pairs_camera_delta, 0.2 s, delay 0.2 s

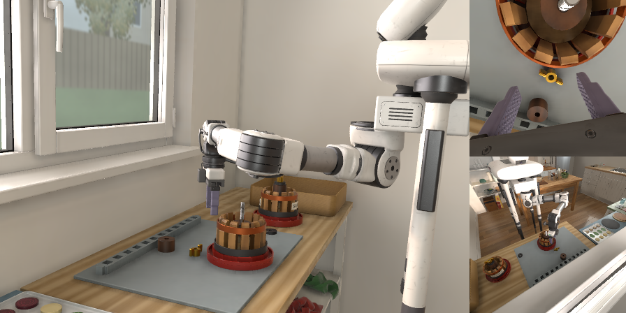R -67 150 1342, -5 99 14, 21 15 -97, 72. Base. Camera 494, 5 -99 -14

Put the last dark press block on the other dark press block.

position x=-104 y=+48 z=+27 rotation rx=-1.0 ry=+18.0 rz=+3.0 grip=+5 | base forward=+0 left=+0 turn_left=+0.0
